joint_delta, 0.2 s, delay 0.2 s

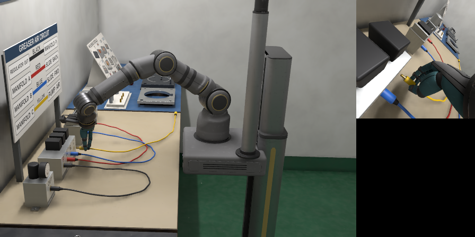R joints -18 47 8 73 -35 74 131, 544 119 871, 8 14 -99, -3 -99 -14, 7, tips 11 32 103, 20 52 105, 5 51 105. Torso joints 518. Base. Camera 195 1596 1558, 0 -94 -35, -100 -1 3

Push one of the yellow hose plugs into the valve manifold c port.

R500531497446503520489493t503518493i498490496m500490495
